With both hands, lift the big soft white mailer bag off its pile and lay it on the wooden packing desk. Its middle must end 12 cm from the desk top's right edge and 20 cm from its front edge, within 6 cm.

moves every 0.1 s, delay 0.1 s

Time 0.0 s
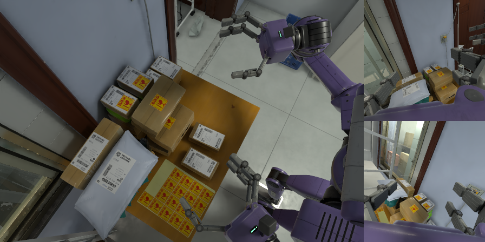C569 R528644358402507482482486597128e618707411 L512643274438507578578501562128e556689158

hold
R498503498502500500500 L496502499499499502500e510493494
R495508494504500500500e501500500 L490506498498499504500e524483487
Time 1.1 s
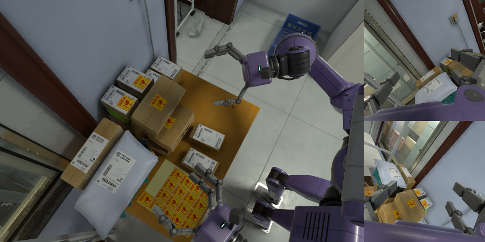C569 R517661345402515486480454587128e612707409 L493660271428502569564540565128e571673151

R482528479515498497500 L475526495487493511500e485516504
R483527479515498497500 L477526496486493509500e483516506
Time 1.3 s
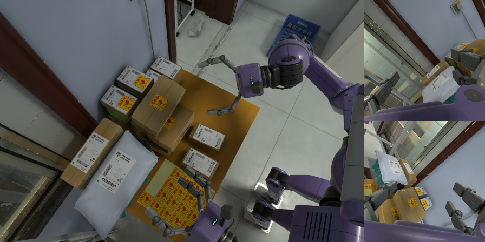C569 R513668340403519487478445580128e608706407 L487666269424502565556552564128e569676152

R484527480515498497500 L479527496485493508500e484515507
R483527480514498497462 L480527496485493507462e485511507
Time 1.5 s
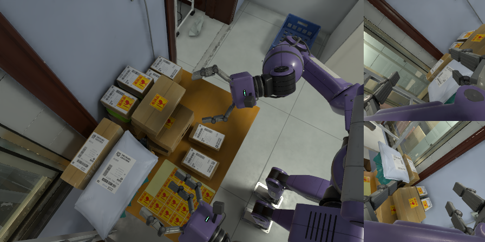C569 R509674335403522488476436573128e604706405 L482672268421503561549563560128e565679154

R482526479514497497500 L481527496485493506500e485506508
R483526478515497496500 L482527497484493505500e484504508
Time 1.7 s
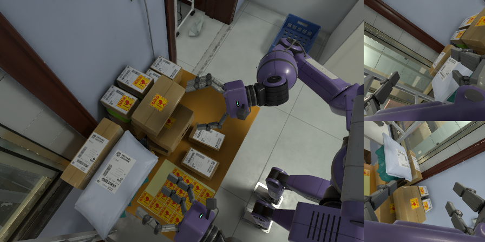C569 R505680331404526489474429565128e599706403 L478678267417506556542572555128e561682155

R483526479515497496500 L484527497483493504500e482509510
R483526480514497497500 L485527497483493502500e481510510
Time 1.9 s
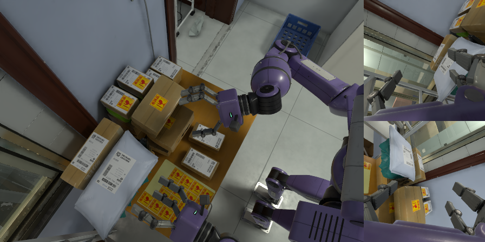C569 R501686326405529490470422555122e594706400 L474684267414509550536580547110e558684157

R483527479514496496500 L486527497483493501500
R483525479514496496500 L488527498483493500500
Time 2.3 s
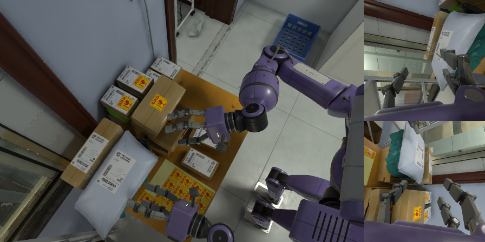C569 R493697316407536492463414535090e585705394 L468696265409519537531591528090e550683161

R483525479514495496500 L491527499483495495500e480468518
R483525479514495495500 L493529499483494494500
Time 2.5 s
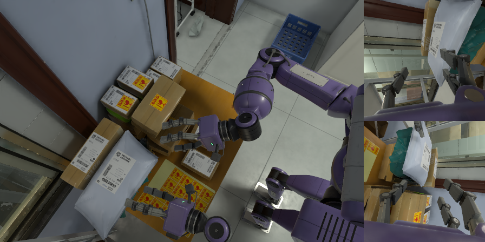C569 R490703311408540494460412524090e581704390 L465702265408526530532593517090e545681165

R484523480513495496500 L495527500484494493500
R485522481512495496500 L496525499486495492500
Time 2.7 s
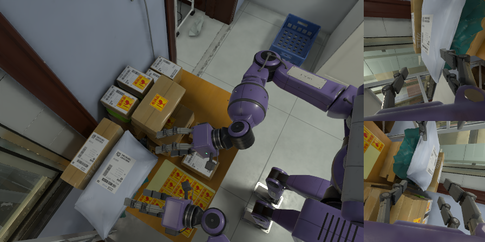C569 R486709307410543495456411512090e576702386 L464708265408534522536593506090e541671170

R488518484510496496500 L497520499489496493500
R492512489507497497500 L499514499492497494500e493474522
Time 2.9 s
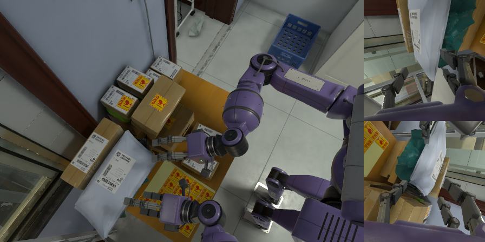C569 R482713303412546496453412503090e572702381 L463714264410541515541591499090e537658178

Le497492508
L500501500499500499500
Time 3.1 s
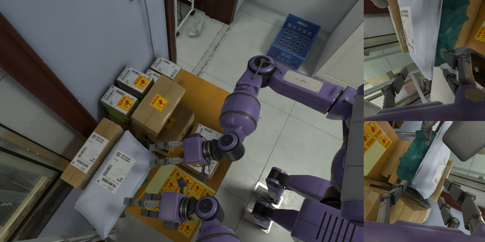C569 R481716301413548496452412498090e570701379 L463716264411545511544589495090e535652183

hold
hold
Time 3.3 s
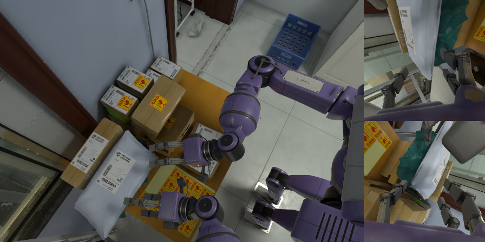C569 R481715301412548496452412498090e570701378 L463716264411545511544589494090e535651184

R490506500 L490505502500501499500
R479512499 L479511503
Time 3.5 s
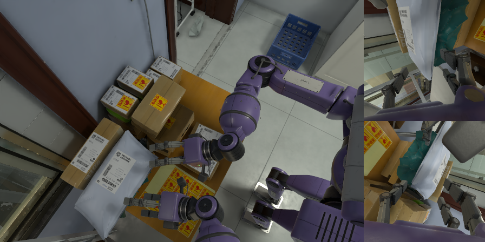C569 R481716301412548496452412498090e570701379 L462716264411545511545589494090e535651184

R474515499 L474514503500501499500
R474515500 L473514504500501499500
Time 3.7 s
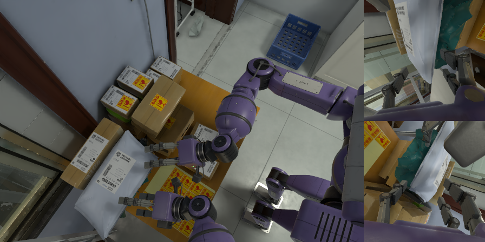C569 R475719300413548496452412498090e569702377 L457719265412546511545589494090e533648188

R477513499500500501500 L476512504500501499500
R480511499500500501460 L480510503500501499460
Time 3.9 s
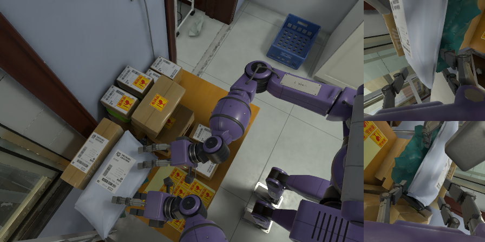C569 R470722300413548496452412498090e568703374 L451722266412546512546589494090e531646193

R483509499500500500460 L484508502500500500460
R487507500500500500460 L488507501500500500460
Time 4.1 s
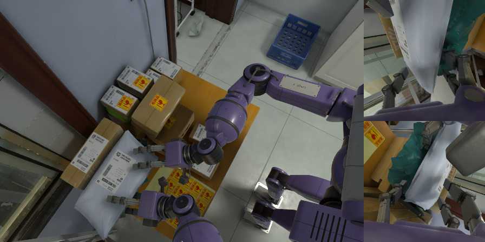C569 R465725300412548496452412498090e567704372 L447724266412547512546588494090e529645197

R494504500 L493504501
R499501500500500501460 L498500500500500500460
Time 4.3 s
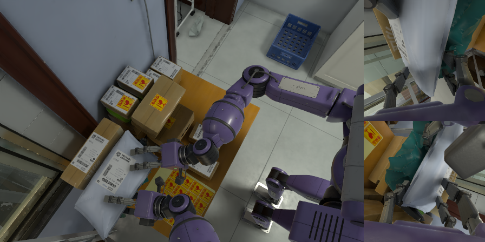C569 R463726300412548496452412498072e566705370 L444726267412547512546588493079e528644200

R500501500500500500490 L500499500500500500490
R500504500500500499490 L499500500500500500490
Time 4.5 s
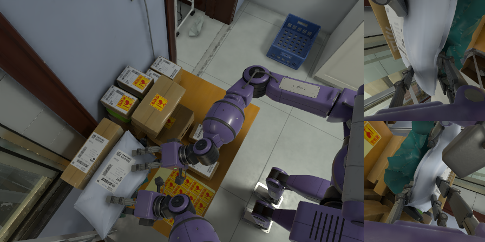C569 R463725300412547496453412498051e566705370 L444726267412547512546588493049e528644200

R499504501500500499490 L498501500501500500490
R499503501500500499490 L499501500501500500490
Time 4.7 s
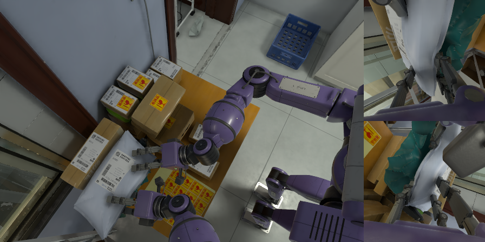C569 R463725300412547496453412498051e566705370 L444726267412546513546589493047e528644200

R500503500 L499501500500499500490
L499501500500499499490
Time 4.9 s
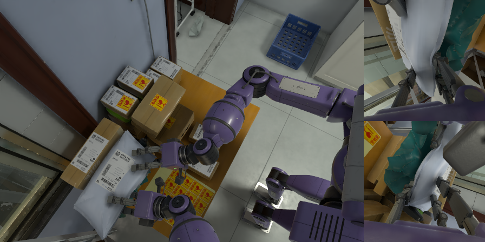C569 R463725300412547496453412498049e566705371 L444726267412546513546589493040e528645199

R500504500500500499490 L499500500500500499490
R500503500500500499490 L498500500501500500490
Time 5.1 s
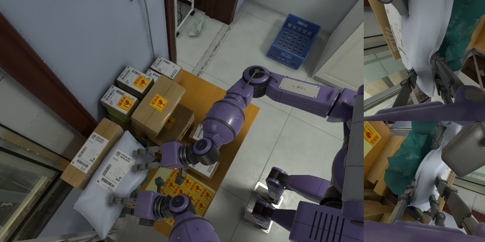C569 R463725300412547496453412498041e566705370 L444726267412547513546588493034e528645200

R500503500500500498490 L498500500501499500490
R499504501500500498490 L499501500500499500490
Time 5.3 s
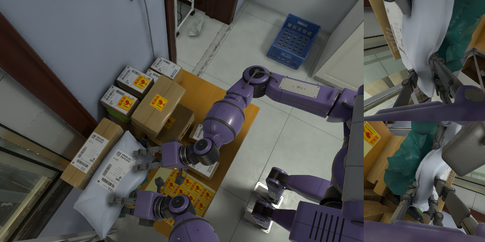C569 R463725300412546496454411499033e566705371 L444726267412546513546589493029e528645200

R499504501501500499490 L499500500500499499490
R500504500501500499490 L499500500501499499490
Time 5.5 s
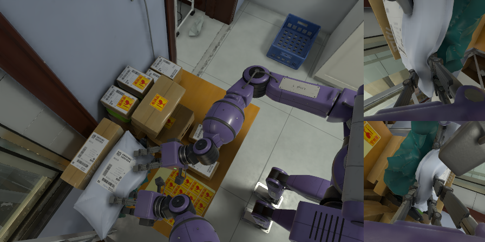C569 R463725300412547496453412499027e566705370 L444726267412546513545589492025e528645200

R500504500500500498490 L498500500501500500490
R500504501500500498490 L498501500501500500490
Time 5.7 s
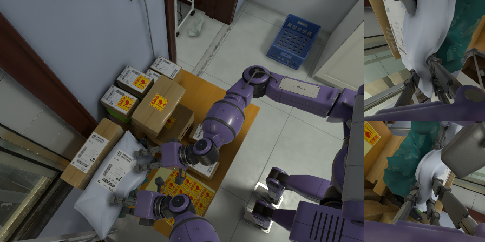C569 R463725300412547496454411498021e566705370 L444726267412546513546589493022e528645200

R500505501500500499490 L499501500501499499490
R500505501501500499491 L499501499500499499490
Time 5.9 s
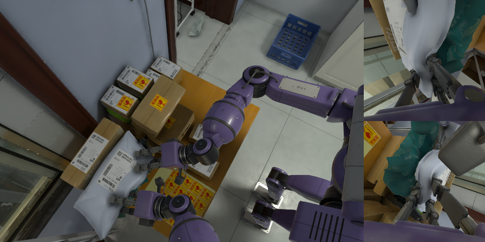C569 R463725300412547496453412499017e566705370 L444726267412546513545589493020e528645200

R500505501501500498492 L499500499500499499490
R500504500500500498492 L498500500501499499491
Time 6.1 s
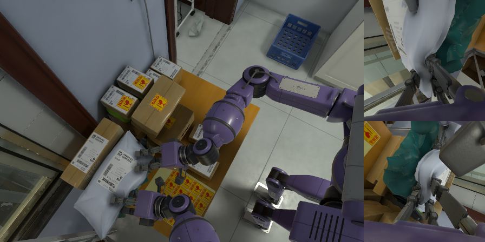C569 R463725300411546496454411498015e566705370 L444726267412546513545589493018e528645200

R501504500500500498492 L498501500501499499491
R501505501 L499501500500500499491
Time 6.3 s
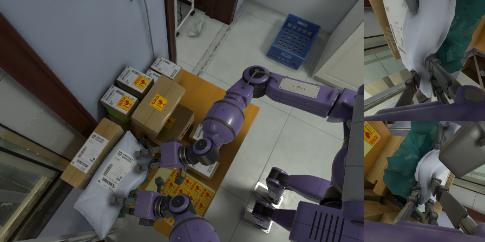C569 R463725300412547496453412499013e566705370 L444726267412546513546589493018e528645200

R500505501501500499493 L499500499
R500505501501500499493
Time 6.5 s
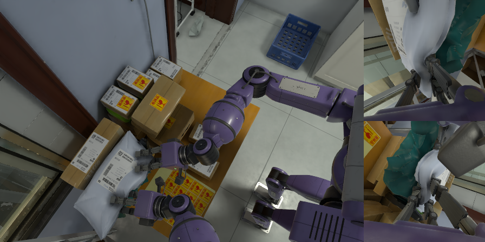C569 R463725300412547496453412499013e566705370 L445726267412546513546589492017e528645200

R500505501500500498493
hold
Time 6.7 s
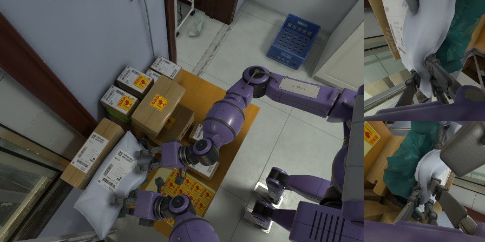C569 R463725300411546496454411499012e566705370 L444726267412546513546589492017e528645199

R500505501501500498494
R501505501501500499494
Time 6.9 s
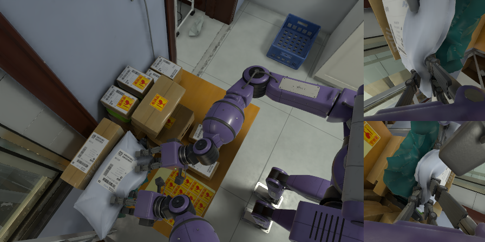C569 R463725300412547496453412499012e566705370 L444726267412546513546589492017e528645199

R501504501501500499494
R500498501e501497499 L498494500501499500500e501496500
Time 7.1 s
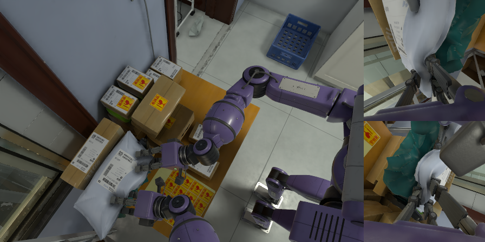C569 R463725300411546496454411499011e566705370 L444726267412546513546589492017e528645199

R500488501e502490498 L498484500e502488499
R500479501e504484497 L499475500e504481498
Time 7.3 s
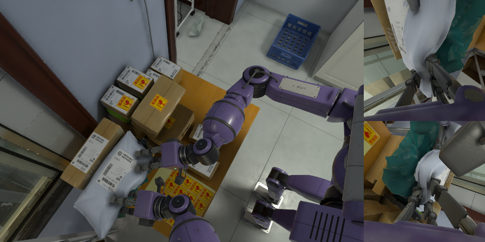C569 R463723300412547496453411498011e566705370 L444724267412546513545589492017e528644199

R501475500e504480497 L500470500501499500500e504477498
R502477500e505479497 L500473500e504476501
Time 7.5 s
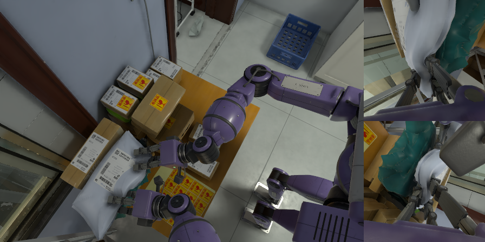C569 R462717300412547497453412498011e566701369 L444718267412546513546589492017e529640199

R502482500e506481497 L499479500e502476505
R501490501e507485497 L499487500e500477509
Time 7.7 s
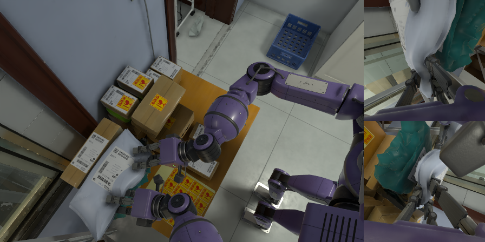C569 R462711300412547497453412499011e567696368 L444712267412546513545589493017e530635199

R501501501e506494498 L499497500e498487509
R502507500500499499500e504502499 L499503500501499499500e498498504
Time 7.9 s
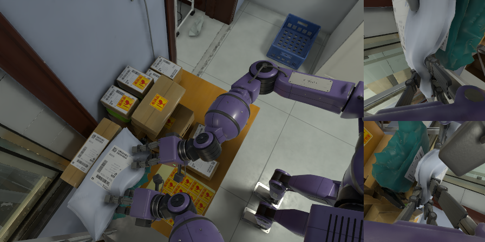C569 R462709300412547497453412499011e569692367 L444710267412546513545589493017e530629201

hold
L499497500
